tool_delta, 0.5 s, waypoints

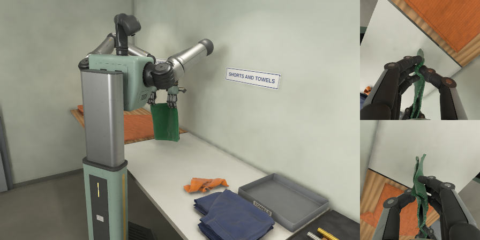R -29 400 1622, 1 100 -1, -36 -1 -93, 3, tips 0 -7 142, 23 4 145, 0 14 147, -23 8 145. L -187 400 1684, 0 100 1, 36 0 93, 3, tips 0 7 143, 23 -5 145, 0 -14 147, -23 -5 145. Base. Camera 722, 1 30 95, 100 -5 0

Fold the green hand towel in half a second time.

R500505498500500500497t500507497i500499499m500491497r500497499 L500495498500500500497t500492496i500501500m500510496r500502499 B424546420
